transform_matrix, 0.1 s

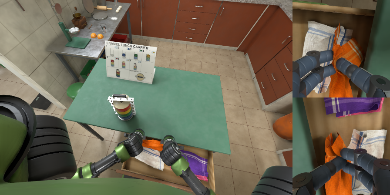R 266 -79 837, 0 0 -100, -100 0 0, 0, tips 0 -2 144, 12 7 145, -12 8 146. L 268 96 837, 0 0 -100, 100 0 0, 0, tips 0 1 144, 12 -18 145, -12 -13 146. Base. Camera 98 14 1670, 52 11 -85, 21 -98 0
right matrix: -0.003 -1.000 -0.004 0.266 -1.000 0.003 -0.003 -0.079 0.003 0.004 -1.000 0.837; gripper: 0.000; thumb: 0.000 -0.002 0.144; index: 0.012 0.007 0.145; middle: -0.012 0.008 0.146
left matrix: 0.004 1.000 0.002 0.268 1.000 -0.004 0.000 0.096 0.000 0.002 -1.000 0.837; gripper: 0.000; thumb: 0.000 0.001 0.144; index: 0.012 -0.018 0.145; middle: -0.012 -0.013 0.146
base: 0.000 0.000 0.000

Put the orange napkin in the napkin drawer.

right matrix: -0.003 -1.000 -0.004 0.270 -1.000 0.003 -0.003 -0.079 0.003 0.004 -1.000 0.827; thumb: 0.000 0.030 0.119; index: 0.012 -0.021 0.129; middle: -0.012 -0.021 0.129
left matrix: 0.004 1.000 0.003 0.271 1.000 -0.004 0.000 0.096 0.000 0.003 -1.000 0.828; thumb: 0.000 -0.030 0.119; index: 0.012 0.008 0.133; middle: -0.012 0.017 0.130
